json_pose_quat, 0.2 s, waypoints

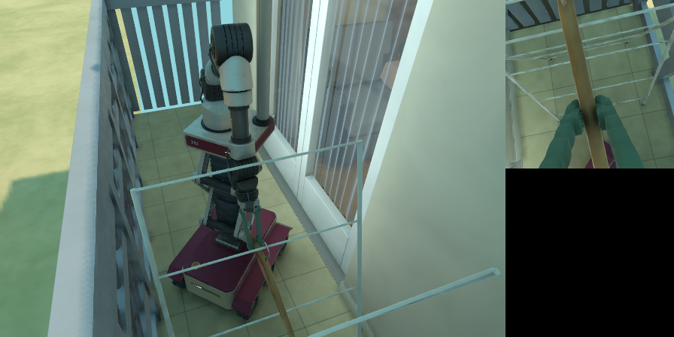R 454 357 951, 29 29 -91, 71 -71 0, 10. Camera 1047 640 1807, -69 -34 -64, -44 90 0
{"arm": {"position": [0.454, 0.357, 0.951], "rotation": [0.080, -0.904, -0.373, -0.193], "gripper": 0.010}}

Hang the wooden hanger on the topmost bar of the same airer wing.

{"arm": {"position": [0.453, 0.357, 0.953], "rotation": [0.079, -0.904, -0.374, -0.193], "gripper": 0.001}}
